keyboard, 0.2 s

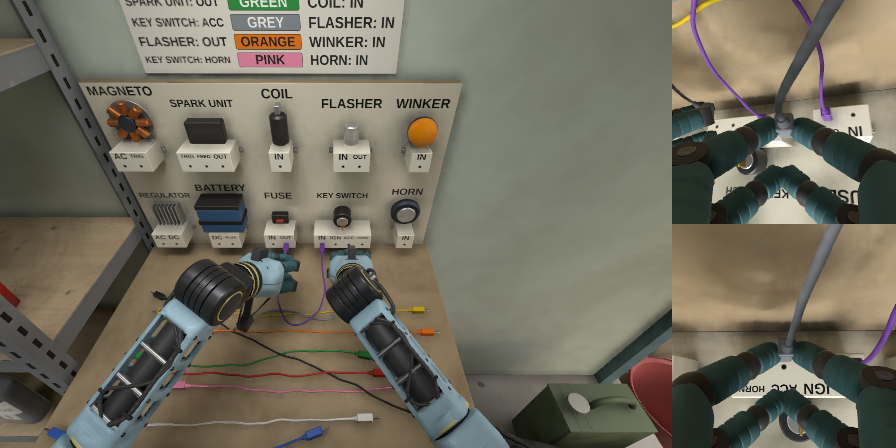R 30 531 484, 1 56 83, -100 0 1, 5, tips 18 -9 130, 19 12 130, -19 4 130, -19 -5 130. L -104 483 422, 28 62 73, -94 0 35, 6, tips 19 11 130, 19 -11 130, -19 -6 130, -19 4 130. Base. Head 0 41. Camera 1420, 0 66 75, 100 0 0

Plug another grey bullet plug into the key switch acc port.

R> f1 w2 x5 thumb 1 6 -7 index 0 -5 -11 middle 0 -5 -12 ring 0 6 -11 L> w2 x6 thumb 0 -3 -3 index 0 4 -5 middle 0 4 -5 ring 0 -4 -5
